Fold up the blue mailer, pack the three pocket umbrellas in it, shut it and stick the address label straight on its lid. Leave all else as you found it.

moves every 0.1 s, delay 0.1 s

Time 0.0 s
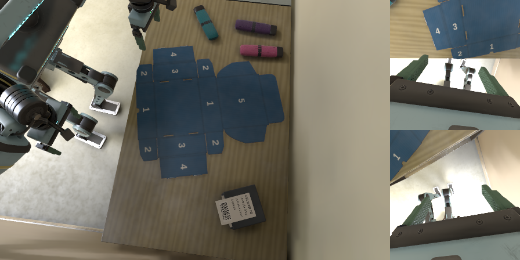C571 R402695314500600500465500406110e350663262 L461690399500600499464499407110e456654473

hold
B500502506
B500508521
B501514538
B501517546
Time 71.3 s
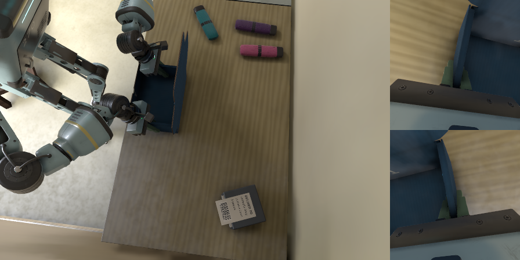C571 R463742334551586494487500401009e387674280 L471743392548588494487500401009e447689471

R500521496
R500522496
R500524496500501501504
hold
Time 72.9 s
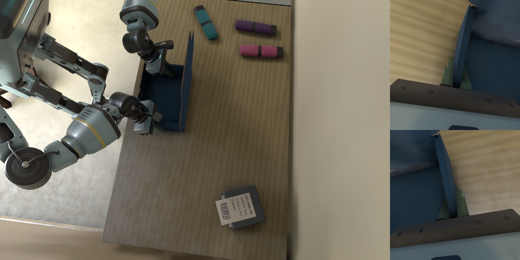C571 R472743335548588494487500401009e394673285 L479743394548587494488500401009e448686472

R535502507 L534504504
R536502506 L534504504
R536502507 L534504504
R535502506 L534505504
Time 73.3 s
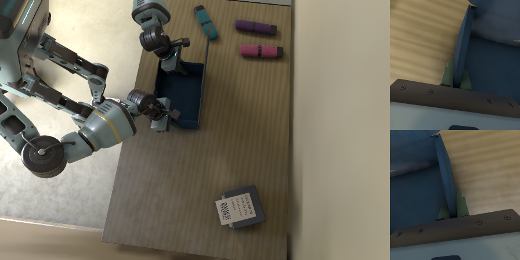C571 R486743337548588494488500401009e402675293 L493743396548587494488500401009e449685472

R535502506 L534505504e501497495
R533501506499501497521 L531504504500500498521e501495494
R521501504 L520504502
R509500502 L507503501
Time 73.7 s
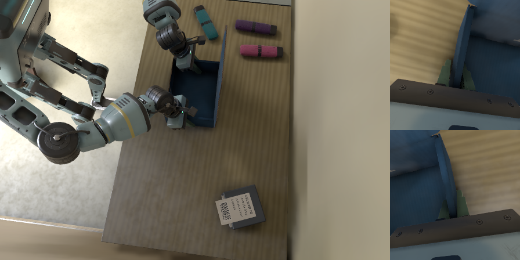C571 R498742340548587494487500401023e409675301 L505743397548587494488500401030e449683470

R502501499 L501502501
R500497499 L498498501500501499500
R490481501e496487489 L489482502
R479462503 L479463503
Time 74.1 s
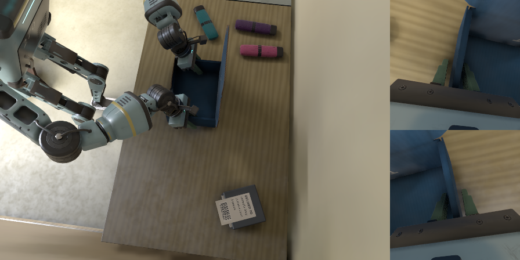C571 R497739340550587493487500401030e408673300 L503740398549587494487500401030e450682472

R473453503 L474452502
R475456503 L475455502e505479511
R485473502 L485473502500499500500
R495491501 L495491501
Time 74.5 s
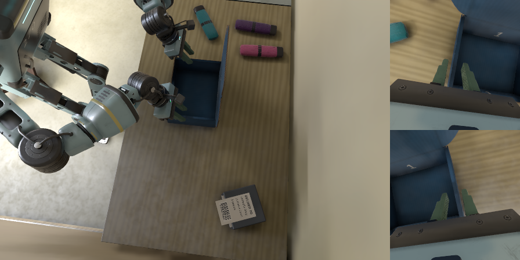C571 R487722341550586493487500401030e404665292 L494723399550586493487500401030e452674477

hold
hold
hold
hold
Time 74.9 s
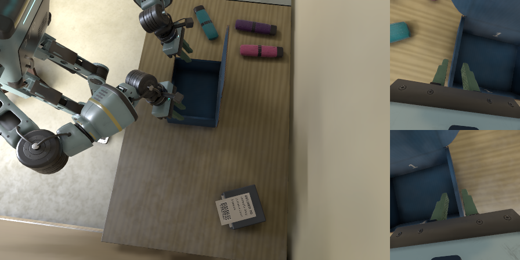C571 R487722341550586493487500401030e404665292 L494723399550587494487500401030e452674477

R499500500 L499500500
R498499501
hold
R500499500
hold
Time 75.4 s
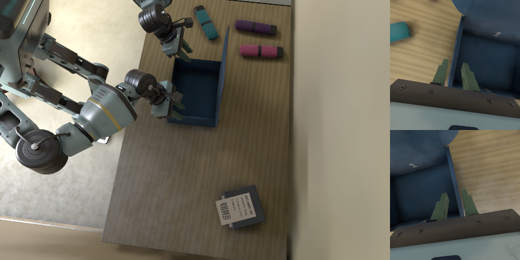C571 R486722341550586493487500401030e404665292 L493722399550587494487500401030e452674477

hold
L499500501
L498500502 B501500499
L497500503 B503501497
L496500504500499500500 B505502494
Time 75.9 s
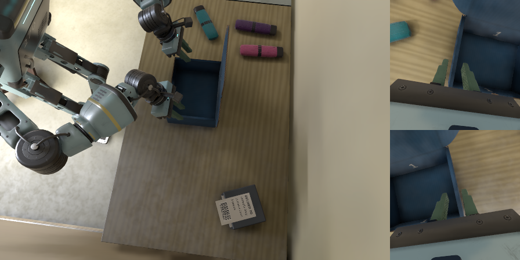C571 R486721341550586493486500401030e404665292 L493722399550587493487500401030e452674478

L495501506500498500500 B507503493
L493501507500498500500 B508504491
L491500509500498500500 B509505490
L489500510500498500500 B510505488
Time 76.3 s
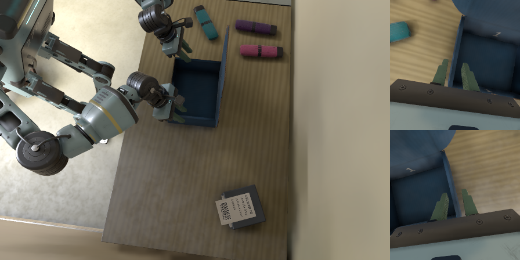C571 R488722338550586492484500401030e404665291 L493722399550586493487500401030e457675479

L489500510500497500500 B512505487
L488501511500497501500 B513506486
L488501512500497501500 B514506485
L486500513500497500500 B514506485
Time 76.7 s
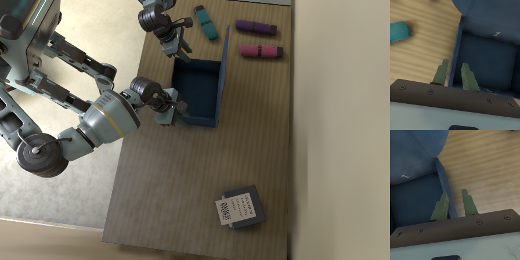C571 R491722333549586489480500402030e405665289 L493722399549587493487500401030e465676479

L486500513500497500500e499498509 B514507484
L486501513501497500500 B514507484
L486500513500497500500 B515507484
L486501513500497500500 B515506484
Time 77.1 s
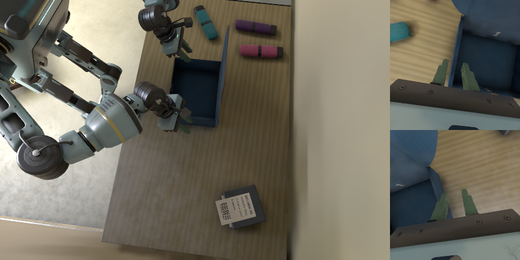C571 R493722327549586487475500403030e405665288 L493722399550587493487500401030e475676478

L487500512500497500500 B514506484
L487500512500497500500 B513506485
L487499512500497500500 B512506486
L489500511500497501500 B512505488
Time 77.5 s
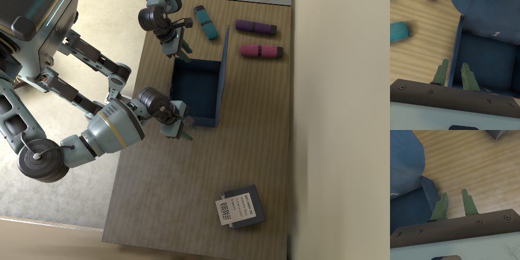C571 R496722321548586485471500404030e406665286 L493722399550586493487500401030e483677477

L490501509 B511505489
L491501507501498500500 B509504490
L492500507 B507504491
L494499506500499500500 B506503493
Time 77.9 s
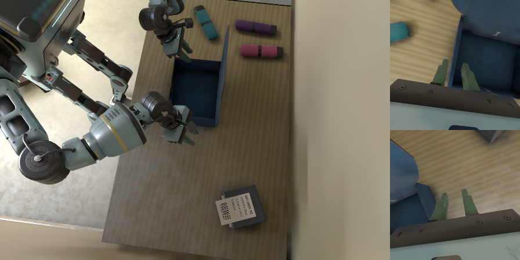C571 R497722317547586483468500405030e406665285 L493723399549587494486500401030e489678475

L496499504500499500500e501496502 B504502495
L498500502500499500500 B503501497
hold
hold
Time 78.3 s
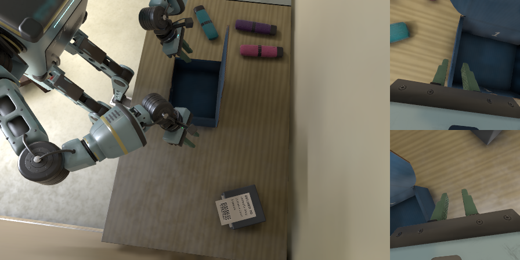C571 R498722316547586483467500406030e406665285 L493722399549587493487500401030e491678474

hold
L504501514502507503540
L508501527505514506540
L510501533505517507540
L510501533505517508527
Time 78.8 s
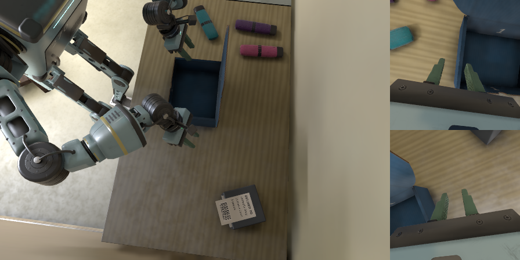C571 R498722316547586483467500406030e406665285 L496723406544590491473503404058e490675487

L509501532506517508500
L509502532506517507500e488487538
L510502532506517507500e488485534
L510501532506517507500
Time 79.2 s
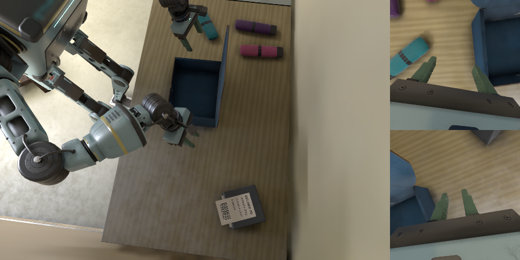C571 R498722316547586483467500406030e406665285 L500723420531594489449507414078e485669504

L509501532505517508500
L509502533506517508500
L510502533506517507500
L510501532506517507500
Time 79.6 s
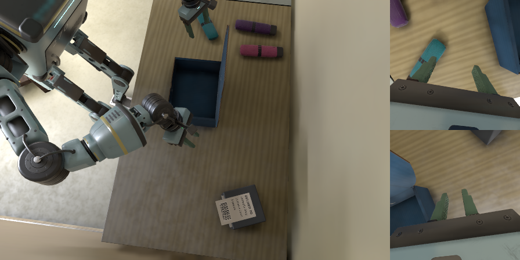C571 R497722316547586483467500406030e406665285 L504724434517598491428506431078e479666515

L509501532506517507500
L509502532506517507500
L509502532506517507500
L508501530505516507500
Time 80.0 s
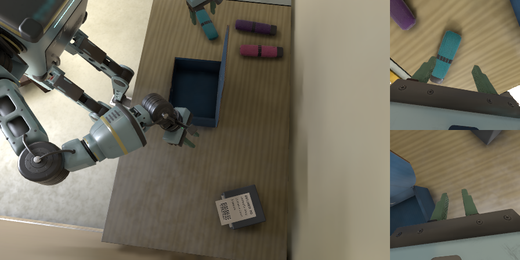C571 R497722316547586483467500406030e406665285 L508725448505600496412503452078e475664520

L505500519503510504500
L502500506
hold
hold
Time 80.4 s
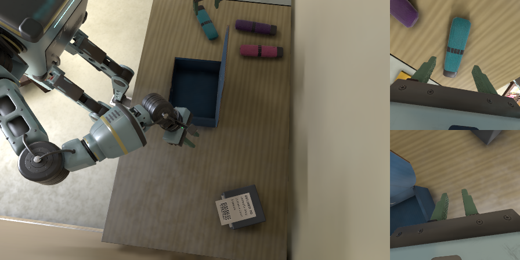C571 R497722316547586483467500406030e406665285 L510725455500600499407500463078e474664522

L500512499501500500500
L500524499
L500529498e503506495
L501528498500500500500
